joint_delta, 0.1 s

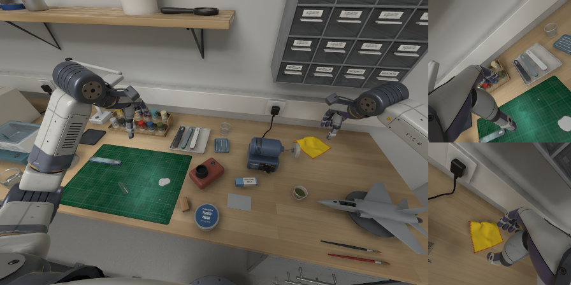R joints 73 52 -65 84 -122 69 -146, 677 -337 158, 0 1 -100, 100 -6 0, 62, tips 15 9 125, 21 85 126, 4 86 125, -12 86 122, -27 84 110. L joints 36 48 -5 118 49 -103 24, 520 346 217, 0 0 -100, -100 0 0, 96, tips 15 12 123, 21 -106 124, 4 -106 125, -13 -107 122, -28 -104 102. Torso joints 640. Camera 129 14 573, 69 12 -71, 17 -98 0

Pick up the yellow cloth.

R468461484406478430475500t500500500i500500500m500500500r500500500l499504499 L500500500499500500500500
